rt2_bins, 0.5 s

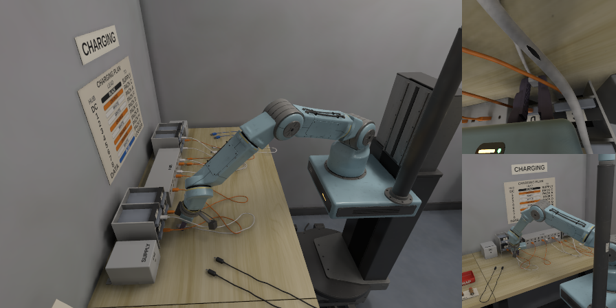R 718 245 15, 37 -7 -93, 18 98 0, 14. Base. Camera 555 872 707, -1 -84 -54, -100 3 -2

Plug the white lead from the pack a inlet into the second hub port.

0 114 130 164 128 128 128 255 128 128 128
